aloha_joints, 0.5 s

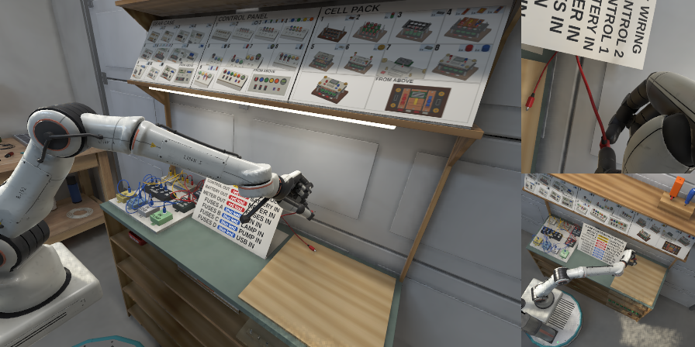R joints 52 29 81 -100 -43 35, 658 -561 245, 47 -68 -57, 80 59 -4, 0, tips 24 52 154, 27 79 156, 9 64 89, -15 61 79, -31 59 72. Torso joints 489. Base. Camera 6 -764 662, 77 49 -40, 56 -83 6
[0.899, 0.514, 1.415, -1.745, -0.743, 0.619, 0.00, 0.024, 0.052, 0.154, 0.027, 0.079, 0.156, 0.009, 0.064, 0.089, -0.015, 0.061, 0.079, -0.031, 0.059, 0.072, 0.489, 0.000, 0.000, 0.000]

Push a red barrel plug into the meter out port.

[1.000, 0.290, 1.445, -2.018, -0.971, 0.897, 0.00, 0.026, 0.063, 0.149, 0.028, 0.070, 0.152, 0.009, 0.064, 0.089, -0.015, 0.062, 0.079, -0.030, 0.059, 0.073, 0.489, 0.000, 0.000, 0.000]
